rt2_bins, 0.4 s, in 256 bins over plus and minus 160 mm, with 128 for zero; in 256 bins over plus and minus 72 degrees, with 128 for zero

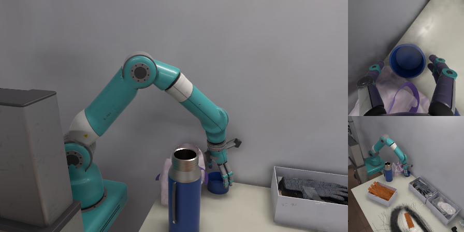R 281 -386 55, 25 -7 -96, -72 -68 -14, 88, tips 0 -51 123, 10 51 124, -10 51 124. Camera -531 -458 566, 90 26 -35, 27 -96 0

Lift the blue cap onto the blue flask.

0 129 128 111 128 128 128 59 128 126 127 128 129 127 128 128 128
